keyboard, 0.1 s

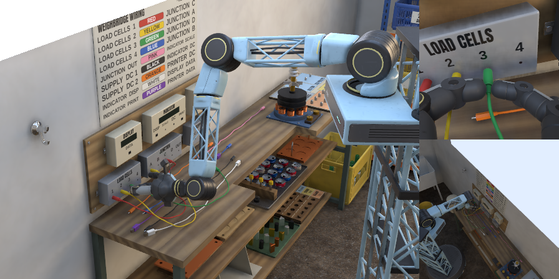R -252 1149 1883, -83 28 48, 55 27 79, 5, tips 0 -15 159, 30 94 177, 0 12 161, -30 94 176. Base. Camera 2041, 0 45 89, 100 -1 0

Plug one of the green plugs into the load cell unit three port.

> a2 w1 x5
